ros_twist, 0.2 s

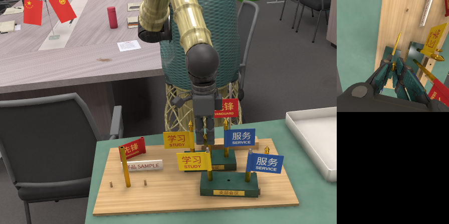R 874 2 199, 0 0 -100, -100 5 0, 11. Base. Camera 1744 -5 765, -87 -9 -48, -6 99 -8

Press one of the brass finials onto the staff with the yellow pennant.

twist: {linear: {x: 0.015, y: 0.017, z: -0.021}, angular: {x: 0.00, y: 0.00, z: 0.00}}
gripper: {position: 0.000}
cmd_vel: {linear: {x: 0.000, y: 0.000}, angular: {z: 0.00}}
